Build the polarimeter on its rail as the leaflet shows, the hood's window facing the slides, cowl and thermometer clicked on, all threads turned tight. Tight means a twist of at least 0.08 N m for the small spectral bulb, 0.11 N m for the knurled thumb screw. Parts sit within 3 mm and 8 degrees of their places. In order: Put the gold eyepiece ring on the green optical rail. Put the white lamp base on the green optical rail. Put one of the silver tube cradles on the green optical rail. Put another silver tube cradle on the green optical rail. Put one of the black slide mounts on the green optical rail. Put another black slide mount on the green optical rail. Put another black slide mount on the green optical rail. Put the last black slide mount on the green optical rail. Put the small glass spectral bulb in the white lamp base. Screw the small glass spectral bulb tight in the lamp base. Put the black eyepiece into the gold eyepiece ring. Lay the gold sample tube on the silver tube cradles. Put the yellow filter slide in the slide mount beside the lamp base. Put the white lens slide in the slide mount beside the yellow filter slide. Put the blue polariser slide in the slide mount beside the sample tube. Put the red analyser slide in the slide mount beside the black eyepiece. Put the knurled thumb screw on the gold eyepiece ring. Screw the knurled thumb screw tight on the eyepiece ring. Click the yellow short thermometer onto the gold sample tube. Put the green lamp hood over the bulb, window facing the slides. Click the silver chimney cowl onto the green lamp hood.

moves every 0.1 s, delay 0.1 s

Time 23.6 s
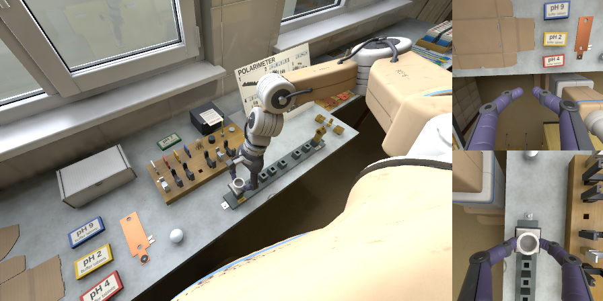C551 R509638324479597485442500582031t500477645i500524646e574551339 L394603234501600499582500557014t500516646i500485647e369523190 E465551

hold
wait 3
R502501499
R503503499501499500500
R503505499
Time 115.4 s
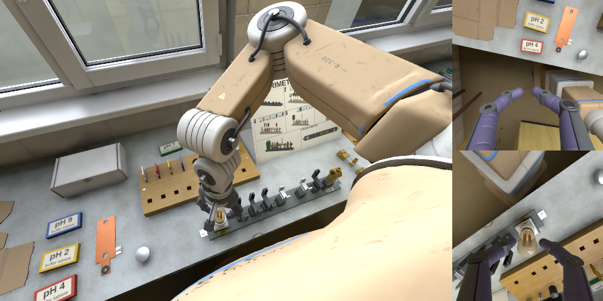C551 R494633298499600501404499526040t500471646i500528647e522538335 L394602234501600499582500557014t500516646i500485647e369522190 E465551

hold
R501499500500496500500
R501499499501476500500
R501499499501454500500
R502499499500443500500
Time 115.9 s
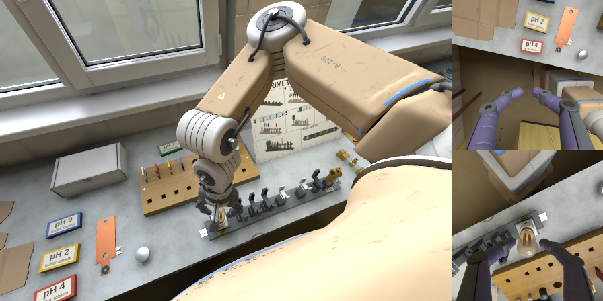C551 R494633298499600501400499492040t500471646i500528647e521538335 L394602234501600499582500557014t500516646i500485647e369522190 E465551

R502499500500440500500e499493499
R501499500500440500500
R501498500501440500500
R502499499501439499500
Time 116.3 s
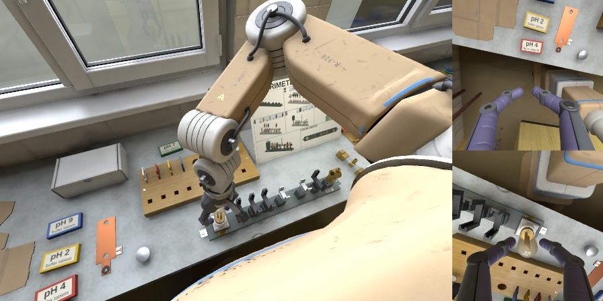C551 R494634298499600500442499419040t500471646i500528647e521536335 L394603234501600499582500557014t500516646i500485647e369523190 E465551

R502499499500440499500
R501499500500440499500
R501499500500440500500e497493498
R502499500500440500500
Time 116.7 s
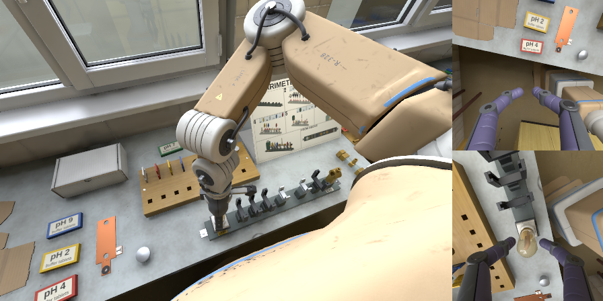C551 R494634298500600500525500403040t500471646i500528647e520535334 L394603234501600499582500557014t500516646i500485647e369523190 E465551

R502498500500439500500
R502499499500439500500
R501499500501439500500e496494497
R501499500501439500500
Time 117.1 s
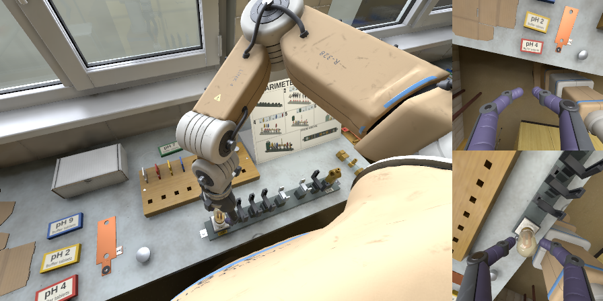C551 R494634298501600501595500468040t500471646i500528647e518532333 L394603234501600499582500557014t500516646i500485647e369522190 E465551

R501498500500440500500
R502498499500440500500e497492497
R502499500500439500500
R502499500500439500500
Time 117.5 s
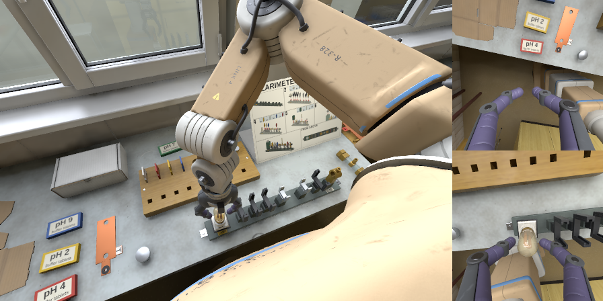C551 R494634298500600501586499551040t500471646i500528647e517529331 L394603234501600499582500557014t500516646i500485647e369522190 E465551

R501499500500440500500
R501499500501439500500e495494495
R501499499501439500500
R501499499500439499500
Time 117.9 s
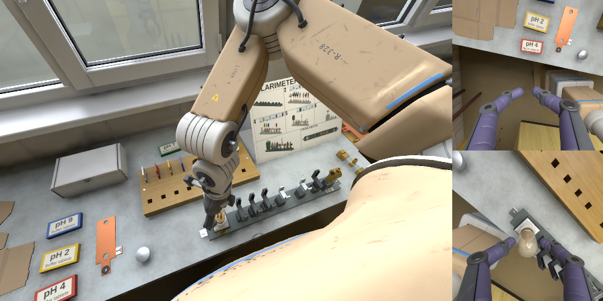C551 R494634298500600502525498597040t500471646i500528647e515527330 L394603234501600499582500557014t500516646i500485647e369522190 E465551

R501499500500440499500
R501499500500440500500e498494497
R502499500500443500500
R502499500500464500500
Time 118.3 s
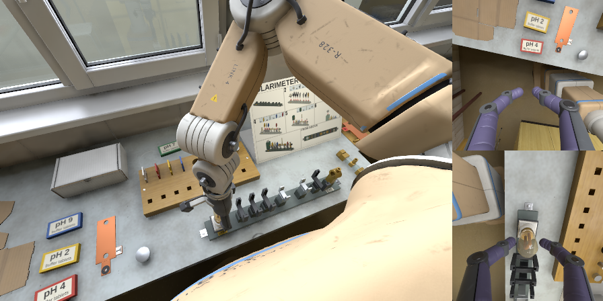C551 R494634298499600501443498582040t500471646i500528647e514524329 L394603234501600499582500557014t500516646i500485647e369522190 E465551

hold
R501499500500498500500
hold
R501499499t500505500i500495500
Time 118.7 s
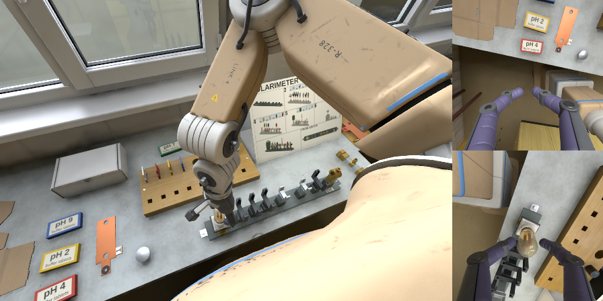C551 R494634298499600501434499575040t500471646i500528647e514524329 L394603234501600499582500557014t500516646i500485647e369522190 E465551

hold
Rt500505500i500495500
Rt500505500i500495500
Rt500506500i500495500
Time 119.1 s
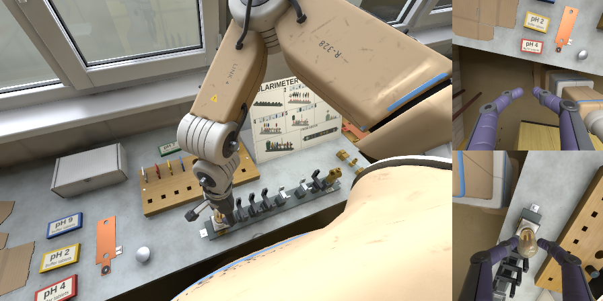C551 R494634298499600501434499575028t500478647i500523647e514524329 L394603234501600499582500557014t500516646i500485647e369522190 E465551

Rt500503499i500496499
Rt500508496i500486495
Rt500514494i500477491
Rt500517494i500475490
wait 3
R501498499500504500500t500516494
R501498500500524501500
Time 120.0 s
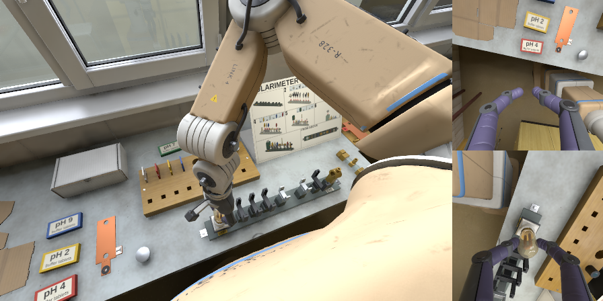C551 R494634298499600501434499576026t500479646i500521646e514524329 L394603234501600499582500557014t500516646i500485647e369522190 E465551

R502499500500546501500
R502499500500558501500
R501499500500560500500e501504502
R501499499500560500500
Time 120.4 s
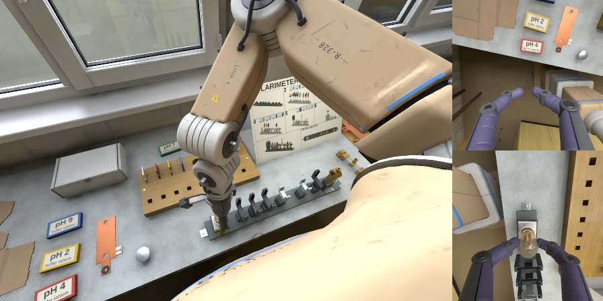C551 R494634298500600502493498600026t500479646i500521646e515527330 L394603234501600499582500557014t500516646i500485647e369522190 E465551

R502499499500560501500
R502499499500561501500
R502499500499560501500e504503503
R501499499500559501500
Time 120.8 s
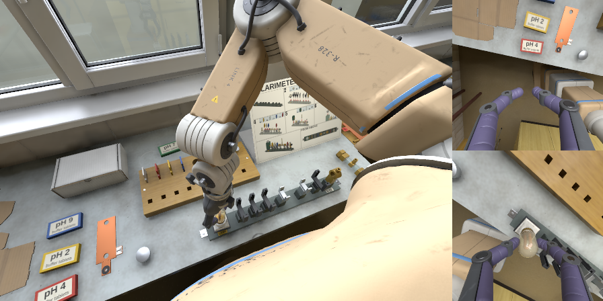C551 R494635298500600501579499561026t500479646i500521646e517529331 L394603234501600499582500557014t500516646i500485647e369523190 E465551

R501499499500559500500
R501499499500560500500
R501499500500560501500
R501499499500561501500
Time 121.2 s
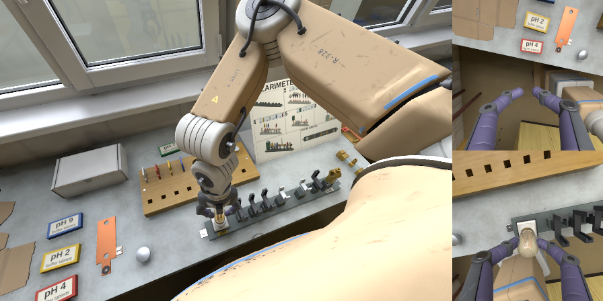C551 R494635298501600501599499490026t500479646i500521646e518532332 L394603234501600499582500557014t500516646i500485647e369523190 E465551

R502499499500559501500e504504503
R501499499500560501500
R501499500499560500500
R501499500499560500500
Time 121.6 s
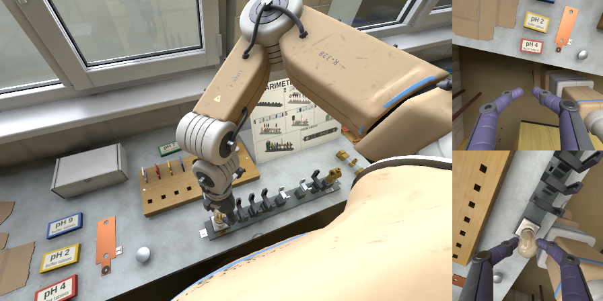C551 R494635298500600500547500412026t500479646i500521646e520535334 L394603234501600499582500557014t500516646i500485647e369523190 E465551

R501499500500560501500e504505502
R501499499500559501500
R501499499500560500500
R501499499500560500500e502503501 Le500501502
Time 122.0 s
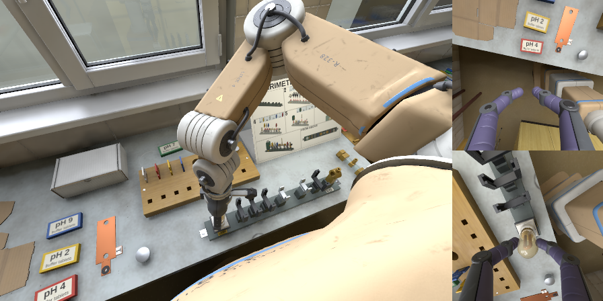C551 R494635298499600500474500403026t500479646i500521646e521537334 L394603234501600499582500557014t500516646i500485647e369522190 E465551

R501499500500561501500
R501499500500561501500
R501499500499556501500
R501499500499535500500
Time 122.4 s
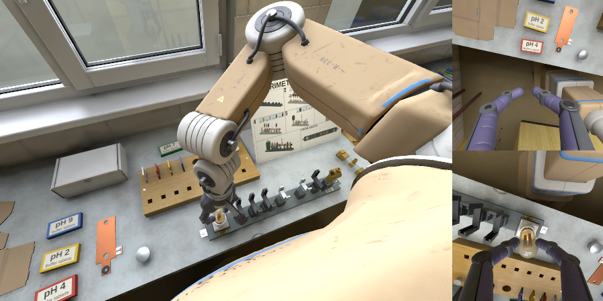C551 R494635298499600500406499466026t500479646i500521646e522539335 L394603234501600499582500557014t500516646i500485647e369523190 E465551

R501498499500514500500
hold
hold
R501498499t500513495i500482493
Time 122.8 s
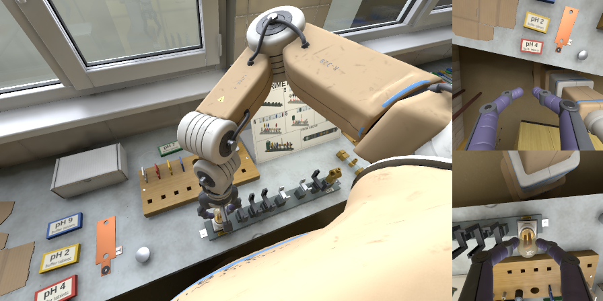C551 R494635298499600501403499477026t500478646i500521646e522540335 L394603234501600499582500557014t500516646i500485647e369523190 E465551

Rt500504499i500494498
R501497499t500499500i500501500
Rt500497500i500503500
R501493499t500496500i500505500
R501487500t500493500i500508500e500487499
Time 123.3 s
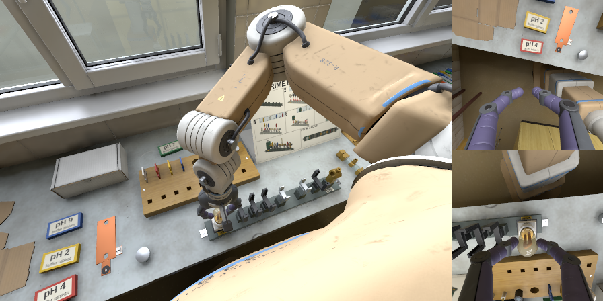C551 R494634298499600500403499478032t500475646i500523647e522539335 L394603234501600499582500557014t500516646i500485647e369523190 E465551

R501477502503500501500i500506500
R501469506507499503500t500497500i500503500e495465493
R499471522512498504500e497461492
R496479538516497505500t500501500e502470495
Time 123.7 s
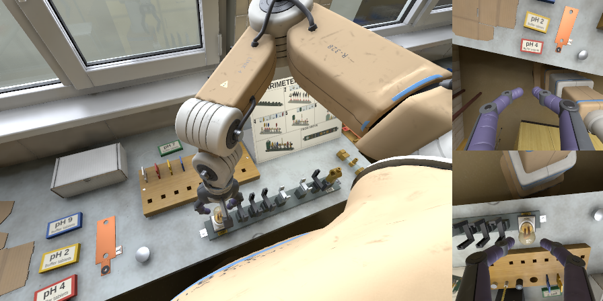C551 R493623302495599510403498476044t500469646i500529647e520525333 L394603234501600499582500557014t500516646i500485647e369523190 E465551

R494494549516497505500
R494505553515497505500
R495514553515498505500
R494518551515498505500
